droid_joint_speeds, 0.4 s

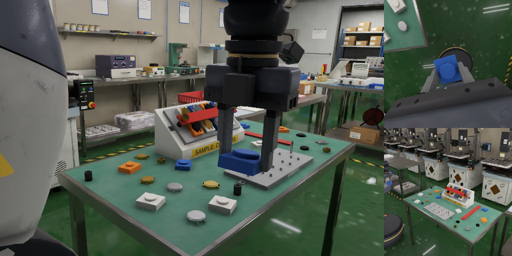R joints 0 11 102 0 66 0, 398 -3 261, 1 0 -100, 0 -100 0, 49. Torso joints 527. Base. Camera 41 -151 404, 80 53 -27, 56 -83 3

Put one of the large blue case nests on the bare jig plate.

[0.00, 0.00, 0.00, 0.00, 0.00, 0.00, 0.65, 0.000, 0.199, -0.217, 0.457]
